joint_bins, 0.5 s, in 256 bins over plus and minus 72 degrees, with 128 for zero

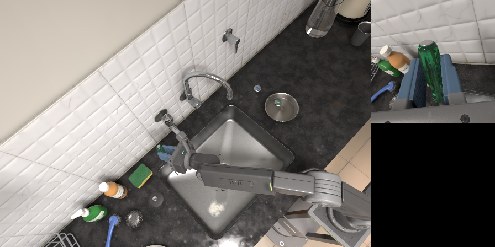R joints -35 37 78 36 -12 -15, 591 340 1104, 85 45 -26, 37 -88 -30, 21. Camera 290 356 1914, 37 -17 -91, -67 -73 -14

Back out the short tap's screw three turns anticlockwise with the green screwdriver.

128 134 108 152 90 88 0
